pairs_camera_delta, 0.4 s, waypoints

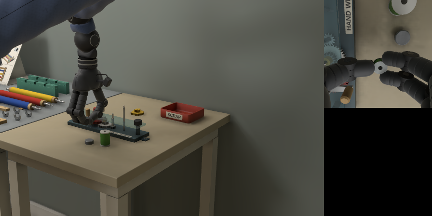R -231 45 1416, -2 96 28, -54 23 -81, 8, tips 0 -16 158, 15 15 160, -15 14 160. Base. Camera 506, 2 -96 -29

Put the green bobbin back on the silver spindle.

position x=+61 y=-43 z=+40 rotation rx=+0.0 ry=-0.1 rz=+0.5 grip=-8 thumb thumb_x=+0 thumb_y=+2 thumb_z=-1 index index_x=+0 index_y=-4 index_z=-1 middle middle_x=+0 middle_y=-4 middle_z=-1 | base forward=+0 left=+0 turn_left=+0.0
